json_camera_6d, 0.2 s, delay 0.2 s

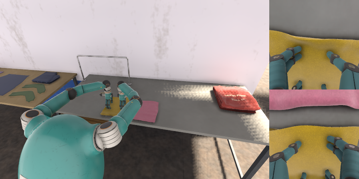R -102 154 1334, 6 83 56, -18 56 -81, 69, tips 0 -44 145, 12 43 147, -12 42 147. L -234 147 1360, 5 83 55, 17 -55 82, 69, tips 0 43 146, 12 -42 147, -12 -42 147. Base. Camera 1683, -6 -83 -55
{"right": {"position": [-0.102, 0.154, 1.334], "rotation": [0.982, 0.055, -0.183, -0.183, 0.557, -0.811], "gripper": 0.069, "thumb": [0.000, -0.044, 0.145], "index": [0.012, 0.043, 0.147], "middle": [-0.012, 0.042, 0.147]}, "left": {"position": [-0.234, 0.147, 1.360], "rotation": [-0.983, -0.051, 0.176, 0.175, -0.548, 0.818], "gripper": 0.069, "thumb": [0.000, 0.043, 0.146], "index": [0.012, -0.042, 0.147], "middle": [-0.012, -0.042, 0.147]}, "base": [0.000, 0.000, 0.000]}

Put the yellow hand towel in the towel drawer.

{"right": {"position": [-0.102, 0.157, 1.336], "rotation": [0.982, 0.055, -0.183, -0.183, 0.557, -0.811], "gripper": 0.059, "thumb": [0.000, -0.039, 0.145], "index": [0.012, 0.037, 0.147], "middle": [-0.012, 0.037, 0.147]}, "left": {"position": [-0.234, 0.149, 1.361], "rotation": [-0.983, -0.052, 0.176, 0.176, -0.548, 0.818], "gripper": 0.059, "thumb": [0.000, 0.039, 0.145], "index": [0.012, -0.037, 0.147], "middle": [-0.012, -0.037, 0.147]}, "base": [0.000, 0.000, 0.000]}
